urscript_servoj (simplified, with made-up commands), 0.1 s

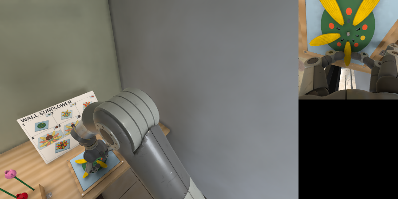R joints -49 29 -2 108 -14 53 69, 409 371 36, -1 -4 -100, 81 -59 1, 16, tips 0 -22 159, 30 117 164, 0 17 160, -30 119 161. Torso joints 687. Base. Camera 26 146 751, 80 -10 -60, -13 -99 0
servoj([-0.8600, 0.5074, -0.0406, 1.8805, -0.2434, 0.9254, 1.2045])
rq_move(228)
set_thumb([0.000, -0.022, 0.159])
set_index([0.030, 0.117, 0.164])
set_middle([0.000, 0.017, 0.160])
set_ring([-0.030, 0.119, 0.161])
set_torso([0.687])
set_base([0.000, 0.000, 0.0000])

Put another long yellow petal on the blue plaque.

rq_move(232)
set_thumb([0.000, -0.021, 0.158])
set_index([0.030, 0.119, 0.163])
set_middle([0.000, 0.016, 0.160])
set_base([0.000, 0.000, 0.0003])
